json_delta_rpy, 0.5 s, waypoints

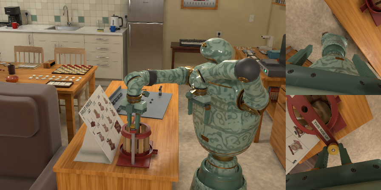R 603 -8 219, 1 0 -100, -53 85 -1, 28. L 288 72 226, 0 0 -100, 0 -100 0, 110. Base. Camera 1204 1090 832, -48 -81 -35, -86 50 2

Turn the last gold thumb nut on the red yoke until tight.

{"right": {"position": {"x": -0.7, "y": 0.6, "z": 0.5}, "rotation": {"roll": -0.4, "pitch": 0.2, "yaw": 24.4}, "grip": 0.38}, "left": {"position": {"x": -0.2, "y": 0.3, "z": 0.0}}, "base": {"forward": 0.1, "left": 0.1, "turn_left": 0.0}}
